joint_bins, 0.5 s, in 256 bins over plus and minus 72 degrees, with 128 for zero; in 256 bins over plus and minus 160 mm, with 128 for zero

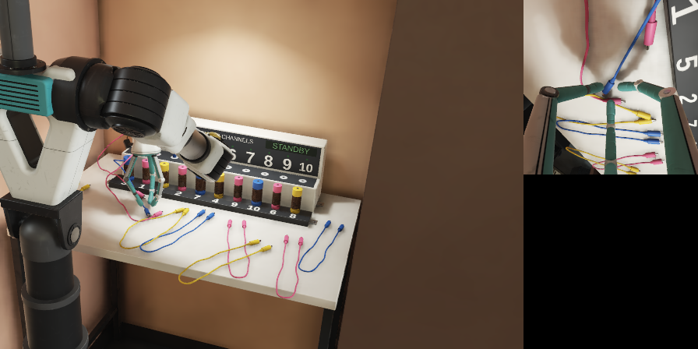R joints 52 10 -67 85 60 -111 118, 505 -1 35, -23 -14 -96, 62 -79 -4, 27, tips 0 -20 199, 17 10 200, -17 10 199. Torso joints 494. Base. Camera -886 -646 864, 88 19 -43, 25 -97 8

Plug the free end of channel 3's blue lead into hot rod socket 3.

128 129 126 128 128 130 128 38 128 128 128 128 128 128 128 128 128 128 128 128 128
